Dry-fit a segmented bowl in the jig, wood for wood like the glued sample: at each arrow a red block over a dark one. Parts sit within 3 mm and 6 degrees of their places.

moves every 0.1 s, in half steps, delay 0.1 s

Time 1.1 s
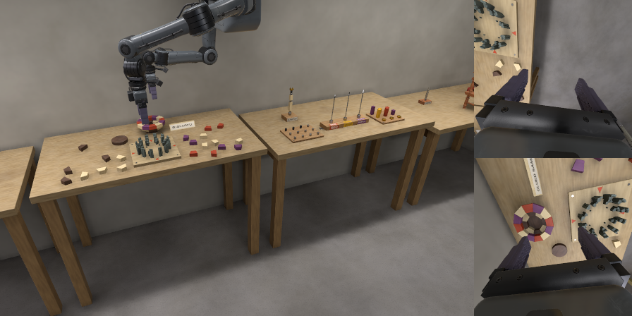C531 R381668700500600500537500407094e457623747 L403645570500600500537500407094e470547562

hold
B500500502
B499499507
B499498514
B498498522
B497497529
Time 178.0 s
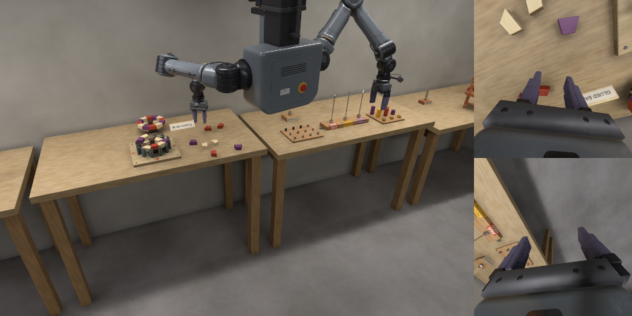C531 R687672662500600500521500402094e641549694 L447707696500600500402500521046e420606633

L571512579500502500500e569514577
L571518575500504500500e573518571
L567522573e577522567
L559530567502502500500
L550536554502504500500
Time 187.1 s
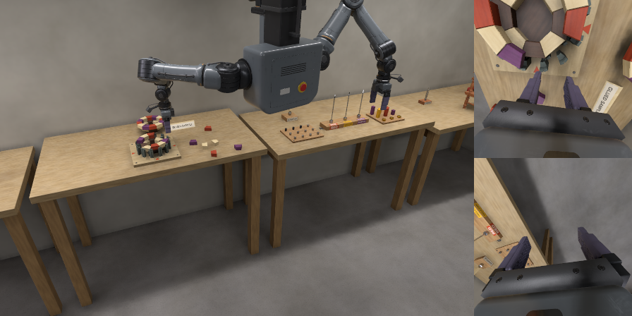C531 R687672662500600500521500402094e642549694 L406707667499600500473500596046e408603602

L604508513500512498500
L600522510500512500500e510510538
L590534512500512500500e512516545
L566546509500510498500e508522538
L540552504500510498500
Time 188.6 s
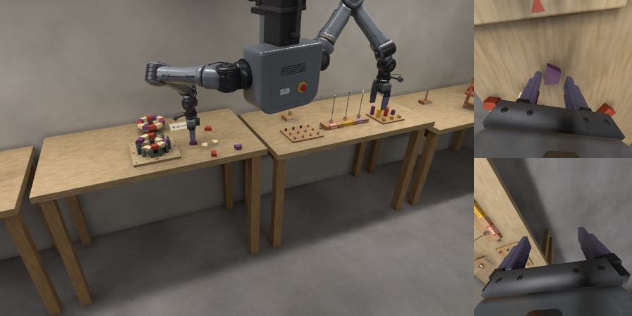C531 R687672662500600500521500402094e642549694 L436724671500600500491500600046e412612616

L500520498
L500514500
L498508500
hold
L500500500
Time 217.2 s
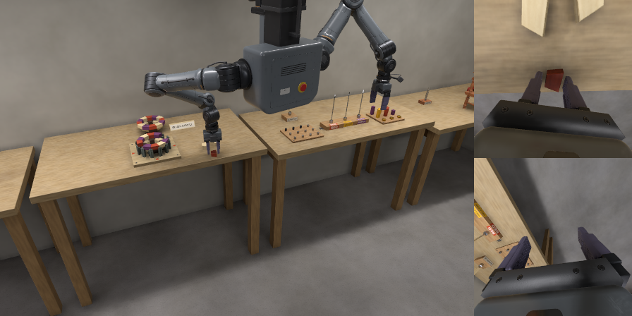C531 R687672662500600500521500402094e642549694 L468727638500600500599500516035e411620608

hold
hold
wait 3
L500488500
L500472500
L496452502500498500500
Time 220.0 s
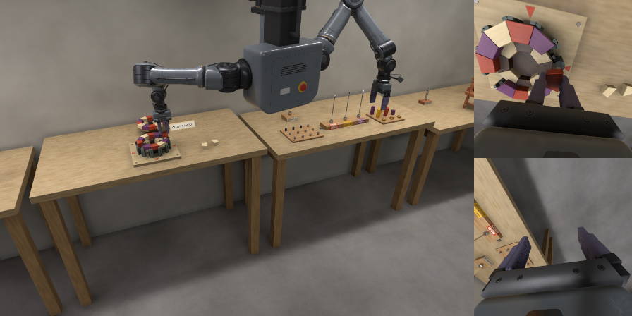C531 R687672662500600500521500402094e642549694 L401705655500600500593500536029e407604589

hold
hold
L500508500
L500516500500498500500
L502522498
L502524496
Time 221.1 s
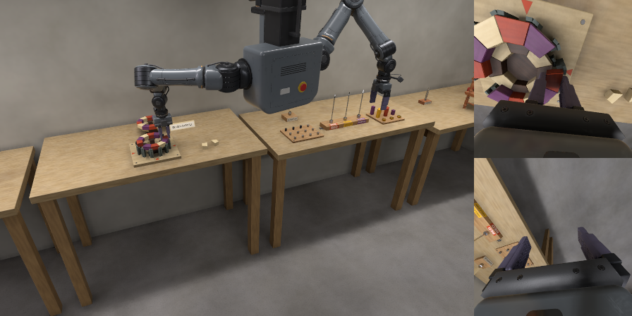C531 R687672662500600500521500402094e642549694 L401712654500600500593500537029e407607590

hold
L500500500500500500510
L500500500500500500506
hold
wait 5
L500488500
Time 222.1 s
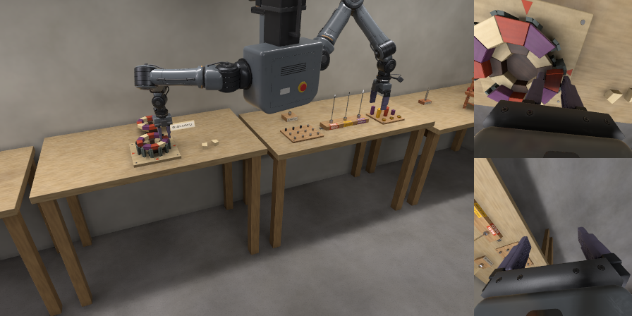C531 R687672662500600500521500402094e642549694 L401712654500600500593500537035e407607590

L506474500500500500511
L528472501500502500500
L556480504500506500500
L582490508500508500500
L594496510500510500500e501492520
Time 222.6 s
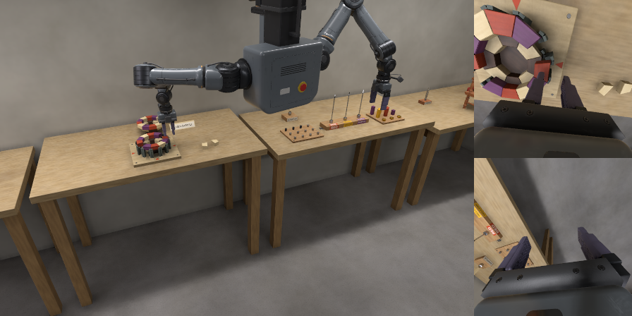C531 R687672662500600500521500402094e642549694 L412706655500600500594500533046e407605589

L598500510500510500500
L600500510500510500500
L600506508500510500500
L598514510500510498500
L592526508498510498500
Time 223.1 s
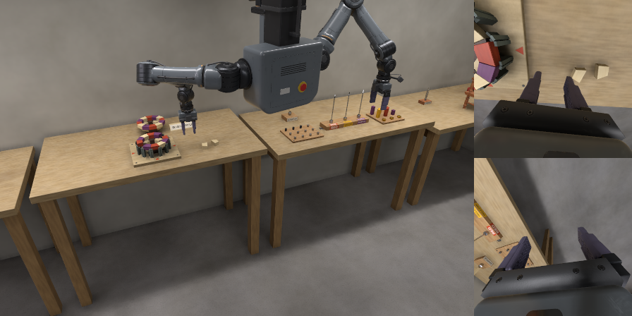C531 R687672662500600500521500402094e642549694 L437707658499600500597500525046e407605597

L580538508500510500500e513516563
L558548507500510500500e512522551
L536550504500510500500
L516542501500508500500
L504532500500506498500
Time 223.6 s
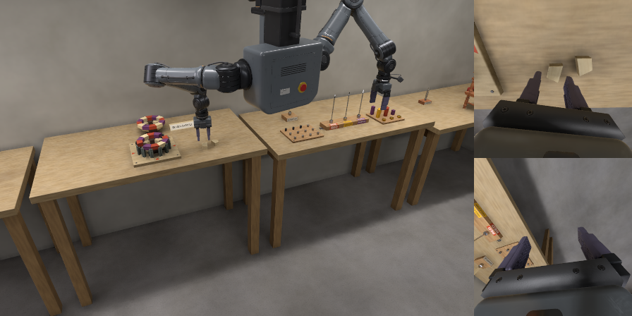C531 R687671662500600500521500402094e642549694 L454720659499600500599501515046e411613613

L500520500
L500510500
hold
hold
hold
L500510500
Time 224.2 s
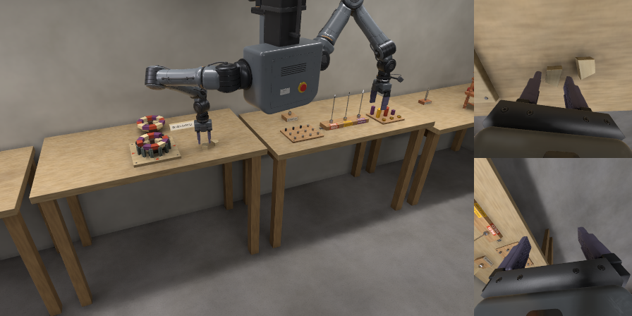C531 R687672662500600500521500402094e642549694 L454723659500600500599500514046e411615613

L500522500
L500522500
L500514502
L500506500
hold
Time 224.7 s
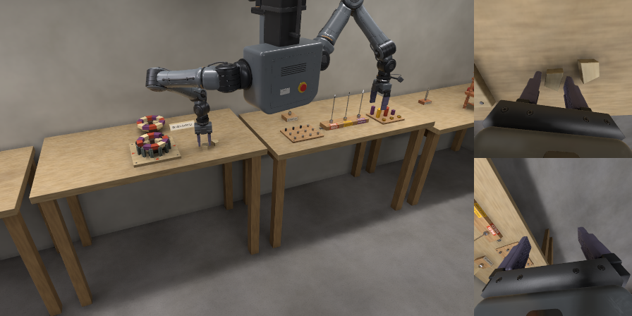C531 R687672662500600500521500402094e642549694 L454727659500600500599500514046e412617614

L500500500500502500475
L500500500
hold
hold
hold
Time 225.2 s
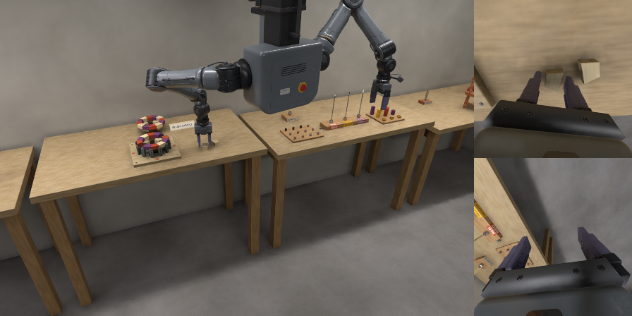C531 R687672662500600500521500402094e642549694 L454727659500600500599500513038e412617614

hold
hold
hold
L500488500500498500490
L500472500
L494452500500492500500
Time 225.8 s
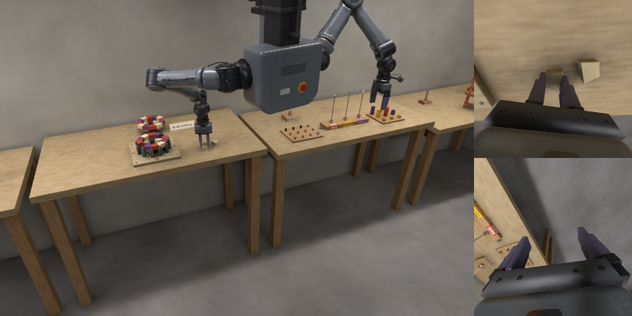C531 R687672662500600500521500402094e642549694 L454725659500600500599500513029e411616613

L486436501500486500500
L468428501500480500500e489456470
Re502502500 L450426502500474500500e490454462
L432440503498472500500
L416458504498472500500
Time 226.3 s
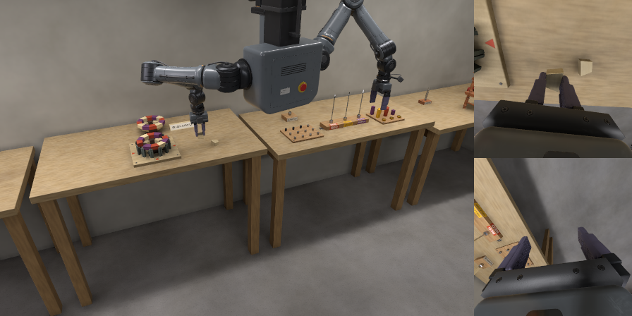C531 R687672662500600500521500402094e642549694 L445707660500600500595500531029e408605603

L408476506500474500500
L406488504500474502500
L404496504500472502500
L404500506500472500500
L406500504500474500500
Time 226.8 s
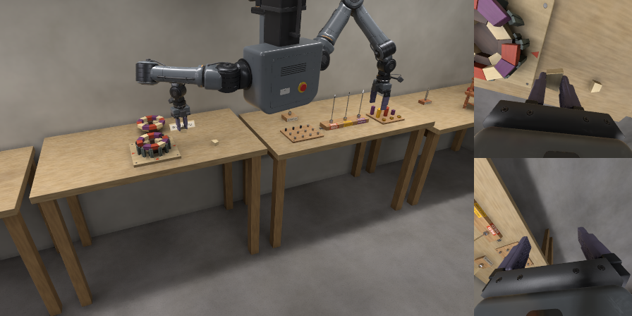C531 R687672662500600500521500402094e642549694 L419702661500600500583500555029e407604595

L412500504500474502500e498494496
L424502505500472502500
L438506503500474502500
L458512502500480500500
L478516501502486500500
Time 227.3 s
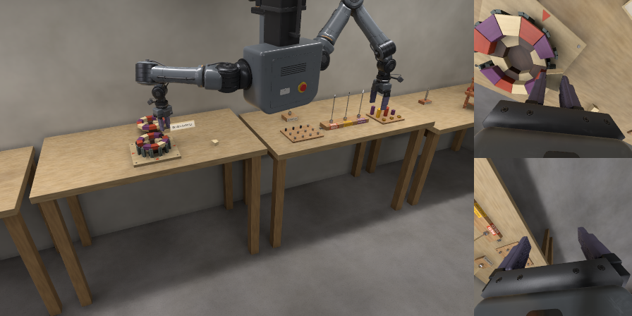C531 R687672662500600500521500402094e642549694 L399703662500600500568500573029e407604595

L490512502502492502500
L498508500500496500500
hold
L500502500
hold
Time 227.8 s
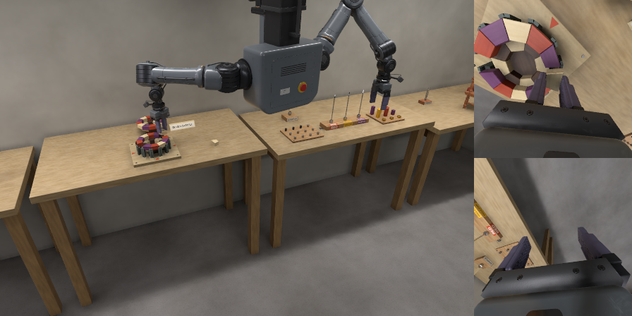C531 R687672662500600500521500402094e642549694 L396706662500600500563500578029e407606596

hold
L500504500
L500508500
L498510498
L496510496
L498514496
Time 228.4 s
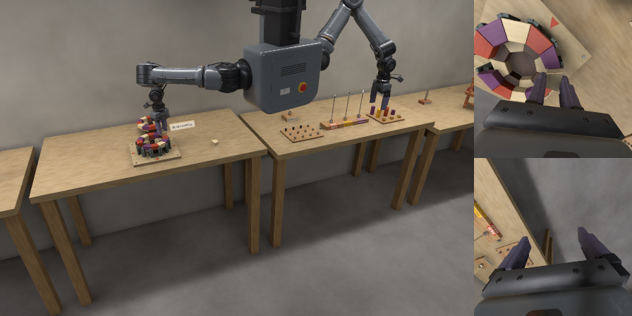C531 R687672662500600500521500402094e642549694 L396707662500600500563500578029e407607596

L500520498
L500520500
L500516500
hold
hold
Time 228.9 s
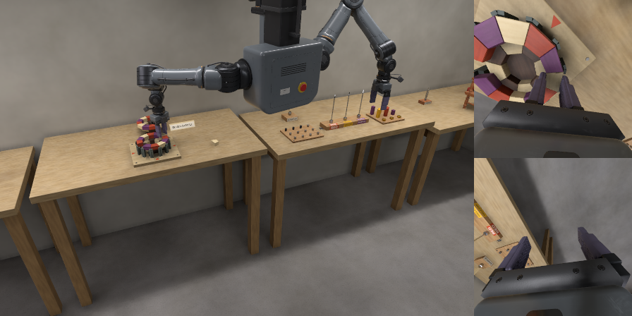C531 R687672662500600500521500402094e642549694 L396712661500600500563500578029e407608597

hold
L500500500500500500510
L500500500500500500506
hold
hold
hold
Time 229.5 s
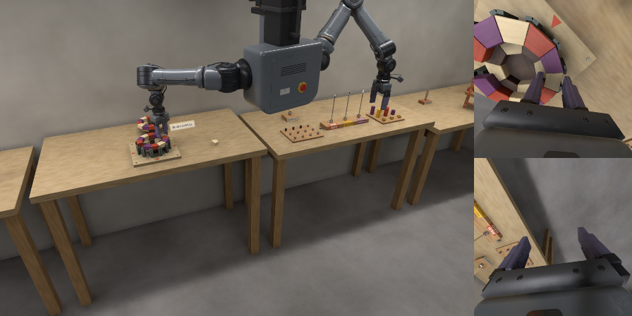C531 R687672662500600500521500402094e642549694 L396712661500600500563500578039e407608597

hold
hold
hold
L500488500
L504476500500500500511
L526474503500502500500
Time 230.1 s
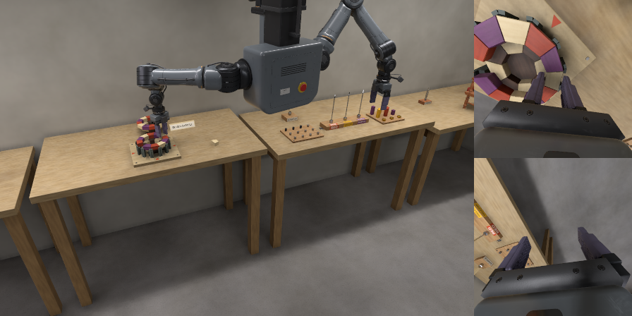C531 R687672662500600500521500402094e642549694 L396710661500600500563500578035e407608597

L554478506500504500500
L578488509500506500500
Re500500500 L590496510500508500500e501492514
L596500510498510500500
L596500510500510500500
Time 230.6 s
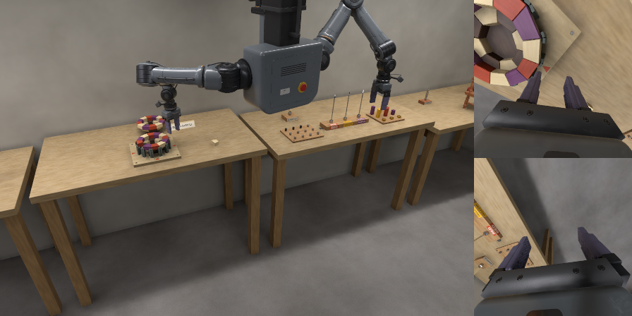C531 R687672662500600500521500402094e642549694 L417706664500600500568500573046e408606598

L596500510500508500500
L596500510500508500500
L598502512500508498500
L596504510500508498500
L594508510500508500500e517504563
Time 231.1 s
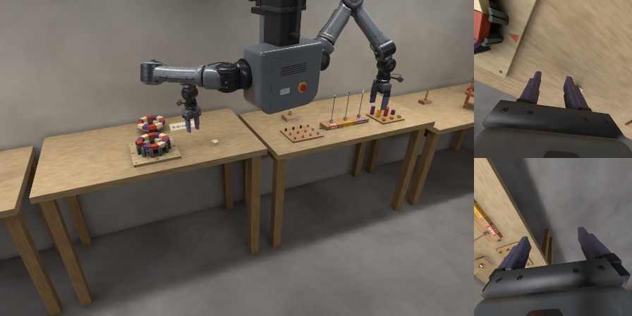C531 R687672662500600500521500402094e642549694 L444707667500600500573500568046e410608609

L594516510500508500500
L588526512500510500500
L578536507500510498500
L556546506500508498500
L534550503500508500500
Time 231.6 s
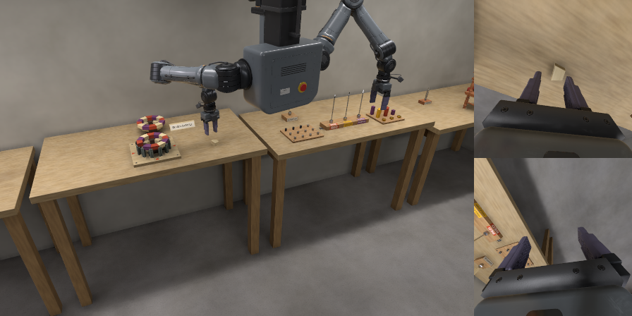C531 R687671662500600500521500402094e642549694 L465713669500600500579500562046e415612623

L518540503500506500500
L506528500500504500500
L500518498
L498510500
hold
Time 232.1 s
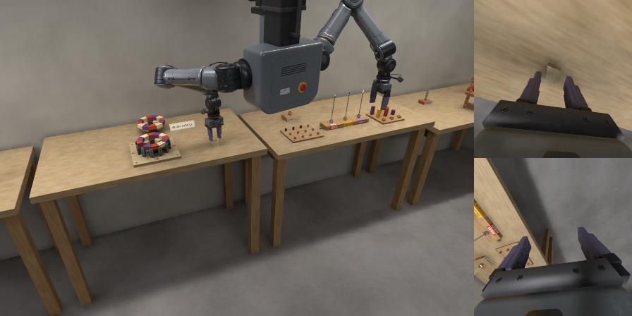C531 R687672662500600500521500402094e642549694 L468722669500600500581500559046e418619628

hold
L500500500
hold
L500502500
L500512500500502500500
L502522500
L502520500
L500514500
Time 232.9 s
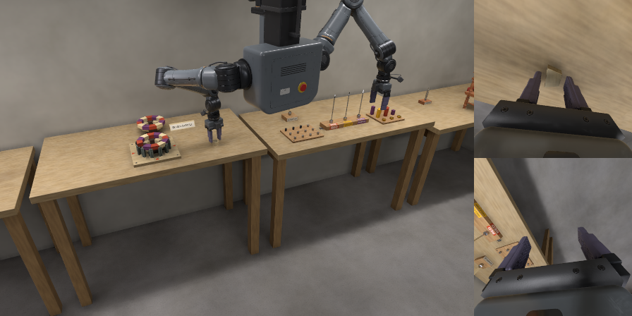C531 R687672662500600500521500402094e642549694 L468726669500600500581500558046e419621628

hold
hold
L500500500500500500475
hold
hold
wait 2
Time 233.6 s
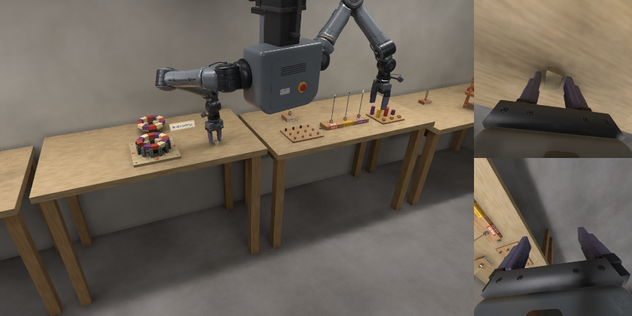C531 R687672662500600500521500402094e642549694 L468727669500600500581500558046e419621628

hold
hold
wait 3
L500486500
L500468500e496478500
L494448498500498500500e490462494
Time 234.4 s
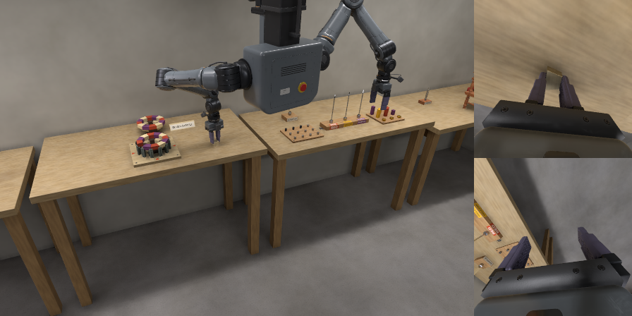C531 R687672662500600500521500402094e642549694 L468726669500600500581500558029e419621628

L484432493500496500500
L463422486500494500500
L441424479498494500500
L423442471498494500500
L411464466500494500500
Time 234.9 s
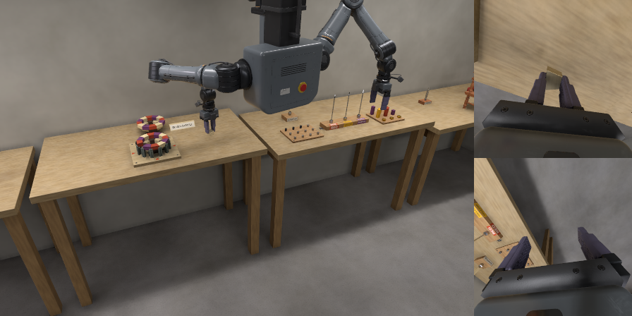C531 R687672662500600500521500402094e642549694 L460707666500600500579500561029e413609619

L403482464500492500500
L402492464500492500500e484490415
L400498464500494500500e489488421
L400500464500494502500
L400502462500492502500
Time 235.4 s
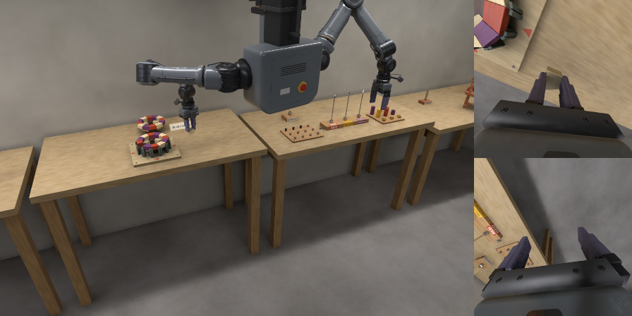C531 R687672662500600500521500402094e642549694 L431702655500600500575500567029e407604591

L400500462500492500500
L400500464500494500500
L402500464500494500500
L402500464500492502500
L402500464500492502500
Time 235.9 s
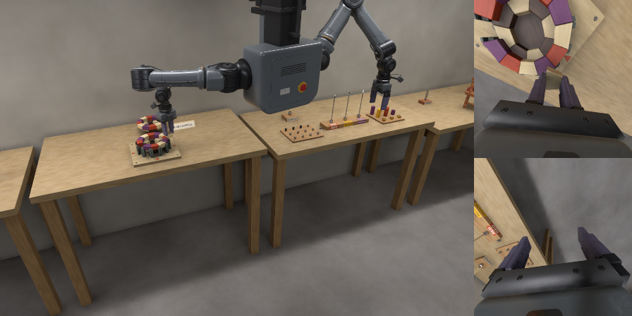C531 R687672662500600500521500402094e642549694 L403702645501600500570499572029e407606576

L403500464500494500500e505494486
L407500466500494500500
L419502470500492502500
L435506475500492502500
L457510484
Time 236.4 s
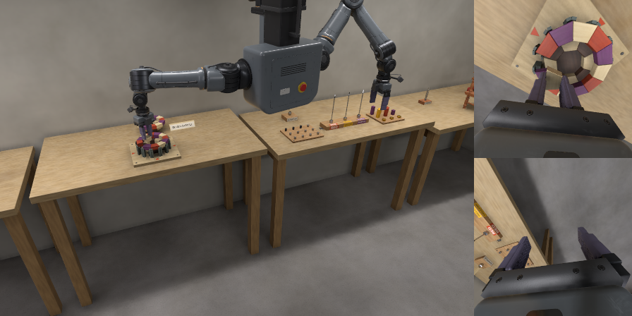C531 R687672662500600500521500402094e642549694 L380702636500600500565499576029e408605574

L476514493500496500500
L490514498
L498510500
hold
hold
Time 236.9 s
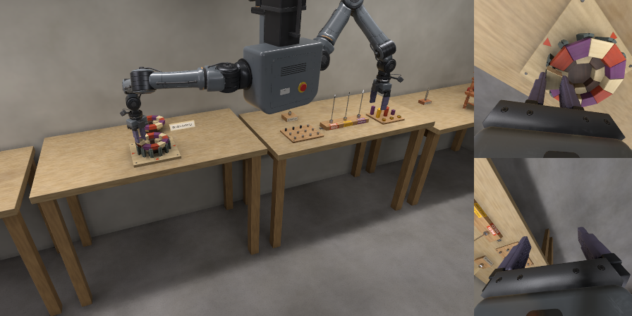C531 R687672662500600500521500402094e642549694 L373706634500600500563500578029e407606576

hold
L500506500
L502510500
L504510502
L504510504
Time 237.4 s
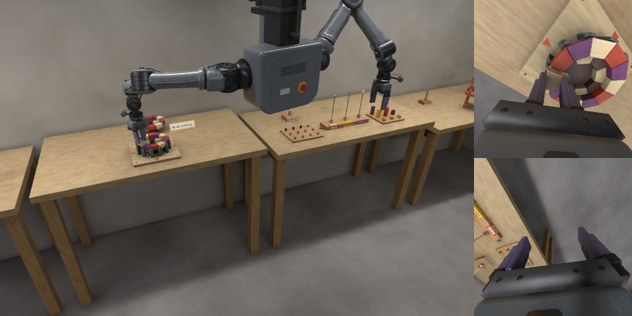C531 R687672662500600500521500402094e642549694 L374707634500600500563500578029e407607576

L502514504
L502520502
L500520500
L500516498
L500508498
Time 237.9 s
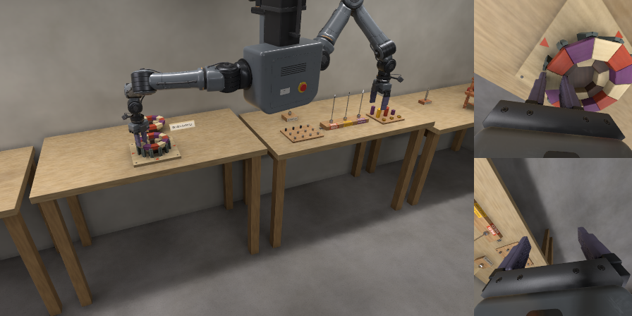C531 R687672662500600500521500402094e642549694 L374712634500600500563500578029e407608578

L500502500
hold
hold
L500502500500500500510
L500502500500500500506
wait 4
